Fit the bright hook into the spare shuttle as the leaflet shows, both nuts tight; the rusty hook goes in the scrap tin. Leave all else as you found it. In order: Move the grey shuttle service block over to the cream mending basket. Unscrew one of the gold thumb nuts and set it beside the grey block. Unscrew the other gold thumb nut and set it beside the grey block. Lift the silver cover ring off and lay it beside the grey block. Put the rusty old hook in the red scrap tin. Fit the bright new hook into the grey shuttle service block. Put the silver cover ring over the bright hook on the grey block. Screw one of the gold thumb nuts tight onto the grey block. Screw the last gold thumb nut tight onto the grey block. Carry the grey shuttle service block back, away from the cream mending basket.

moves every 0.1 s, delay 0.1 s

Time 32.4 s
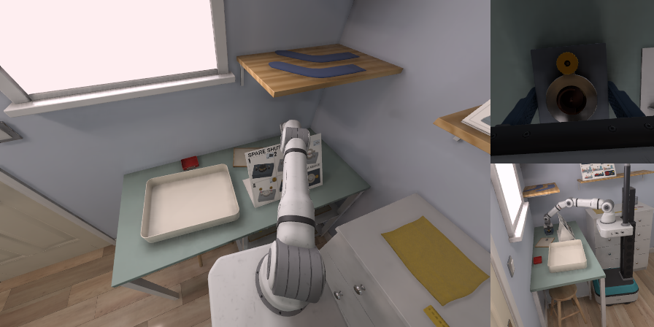C548 R572704458525596511540500408090e545601372 E486548

R500491500
R500489500
R500488500
R500487500
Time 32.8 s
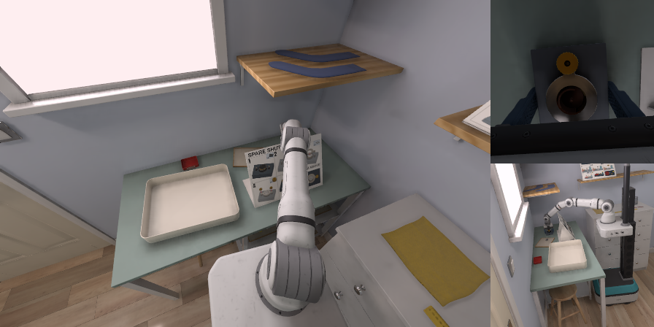C548 R572704458525596510540500408090e545600371 E486548

hold
hold
hold
R500490500
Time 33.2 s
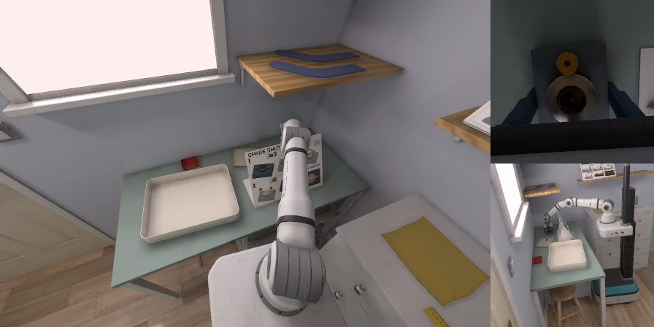C548 R572703458525596510540499408090e545600371 E486548

R500487499
R499482499
R496477500
R490468502
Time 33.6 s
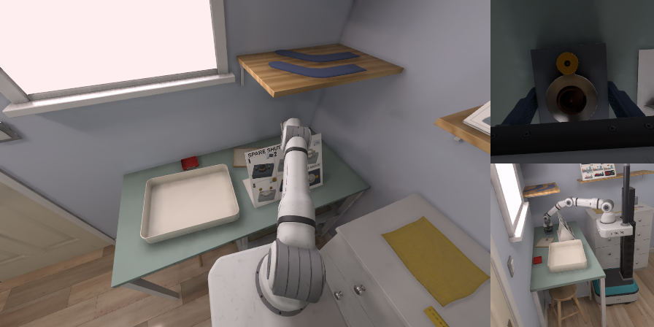C548 R572701458525596510540499408090e545599371 E486548

R482469504
R474471508
R467478508
R460482509
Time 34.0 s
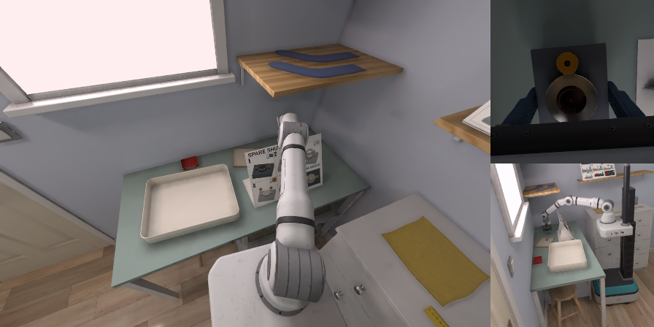C548 R565693461525596510539499408090e542595371 E486548

R456485506
R453487503
R454488501
R454489500
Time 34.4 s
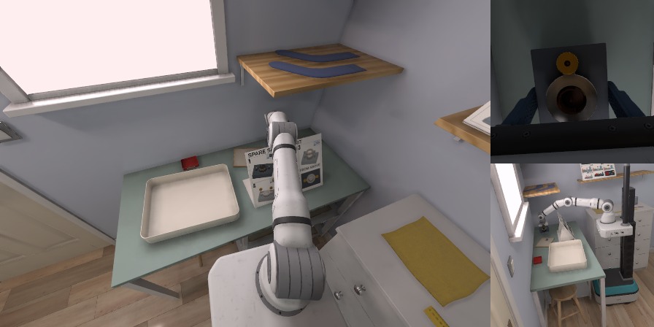C548 R548691463525596510539499408090e533595371 E486548

R454490499
R453491499
R453491498
R454490497
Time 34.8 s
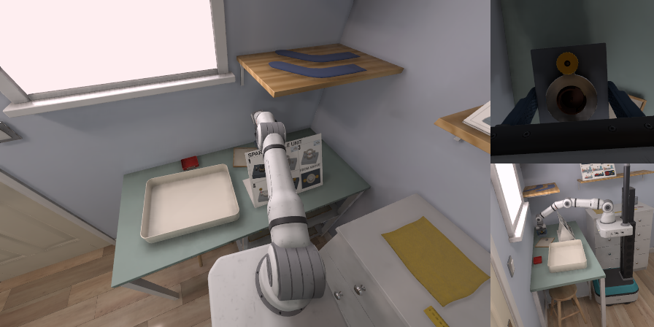C548 R529690463525596510539499408090e523596371 E486548

R454488495
R455487492
R456485487
R458483483
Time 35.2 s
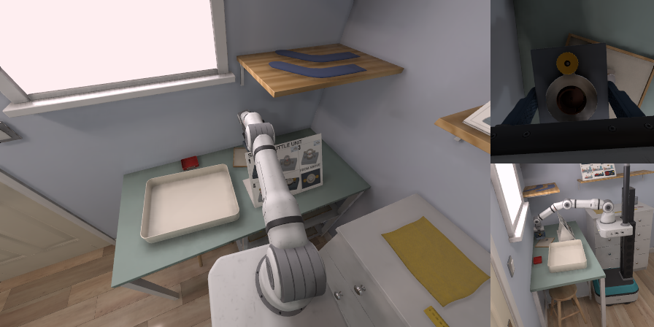C548 R511689461525596510539499408090e513596370 E486548

R460480479
R463479474
R467477470
R471475466
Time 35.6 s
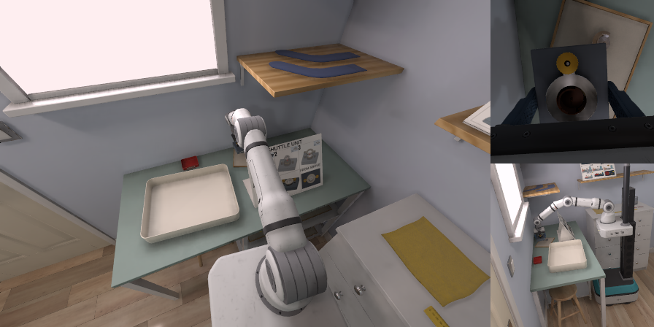C548 R496685453525596511540500408090e505587367 E486548

R474475464
R475476463
R475479462
R475482461
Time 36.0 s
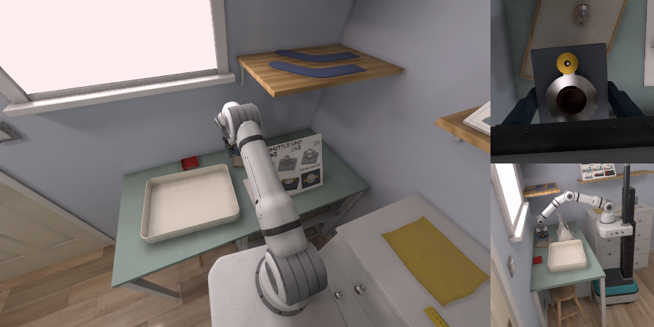C548 R485679439525596511540500408090e499573360 E486548

R474484461
R473486461
R474489461
R474491461
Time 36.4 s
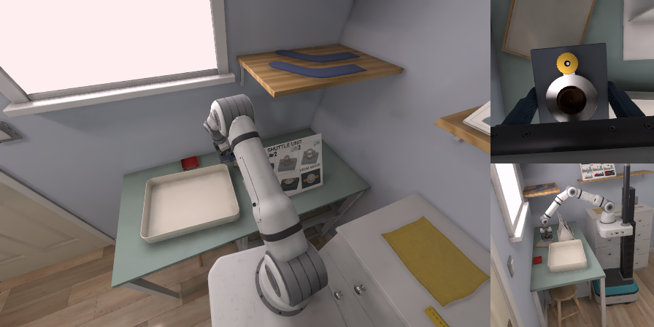C548 R475676424525596511540500408090e493562352 E486548

R474493461
R474494461
R474495461
R474495461
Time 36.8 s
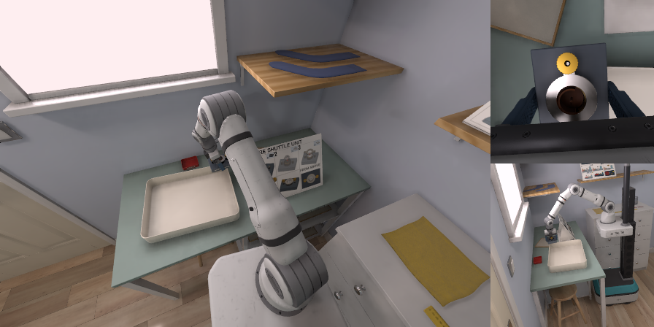C548 R465677409525596511540500408090e487556345 E486548

R474495461
R474496461
R475497461
R475500462
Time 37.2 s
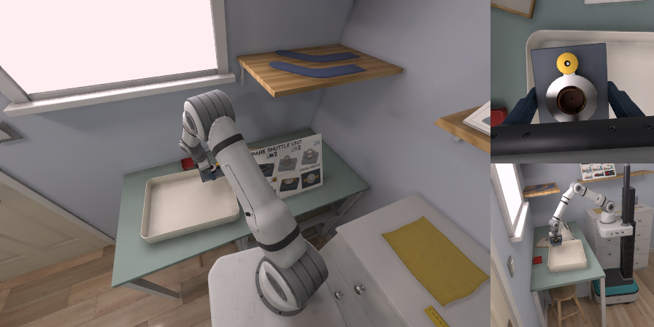C548 R454678394525596511540500408090e480553338 E486548

R476503465
R478506468
R480510471
R482514473
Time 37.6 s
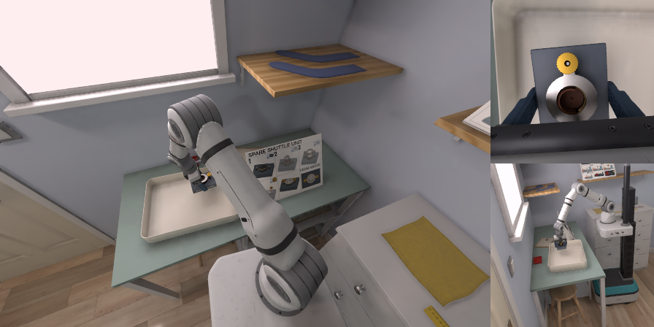C548 R444684379525596511540500408090e472554331 E486548

R484516476
R488516481
R491514486
R495513491
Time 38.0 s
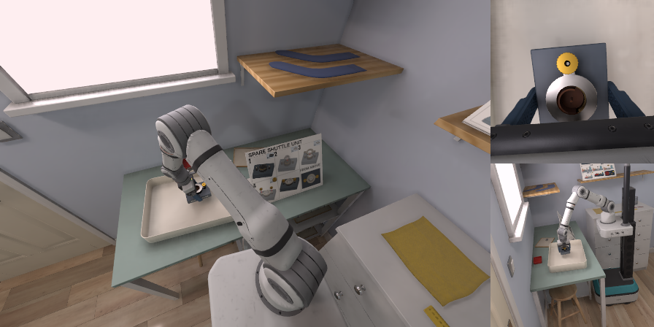C548 R439692372525596511540500408090e466558330 E486548

R497508495
R499500498
hold
hold
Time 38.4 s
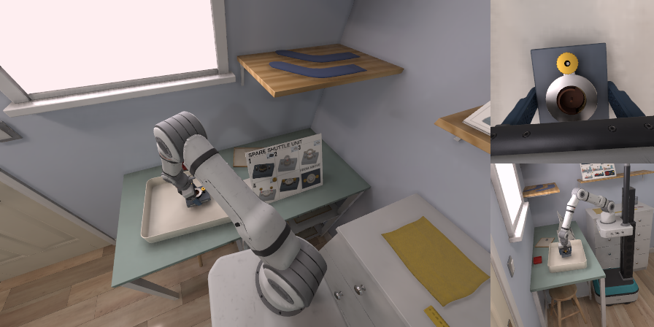C548 R438698370525596511540500408090e463563330 E486548

hold
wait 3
R501491498
hold
hold
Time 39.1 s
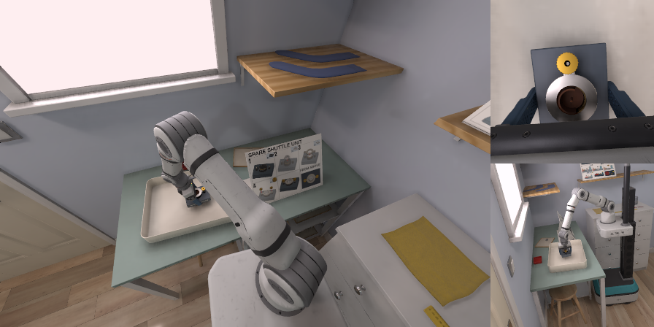C548 R438697370525596511540500408090e463562330 E486548

hold
R500497499
R500501499
R500503499
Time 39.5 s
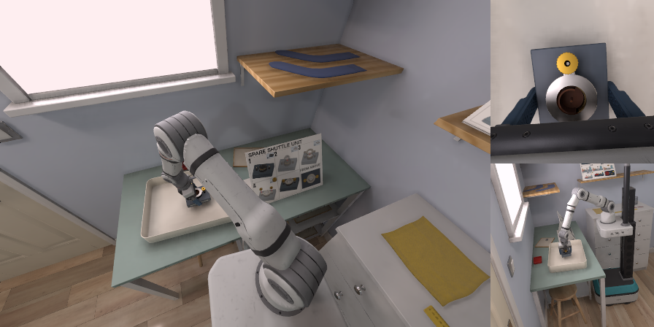C548 R438698370525596511540500408090e463563330 E486548

R499500499
R500499499
R500499499
R500497499
